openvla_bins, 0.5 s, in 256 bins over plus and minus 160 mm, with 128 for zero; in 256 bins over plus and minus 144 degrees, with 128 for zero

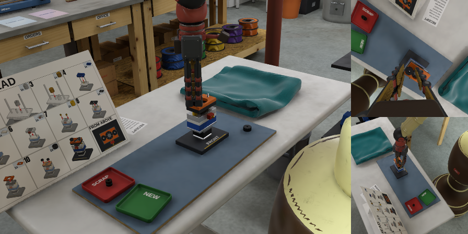R 52 -58 1090, 5 88 47, 9 -47 88, 33. Camera 631, -6 -88 -47

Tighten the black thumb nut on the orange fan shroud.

128 128 128 125 78 101 64
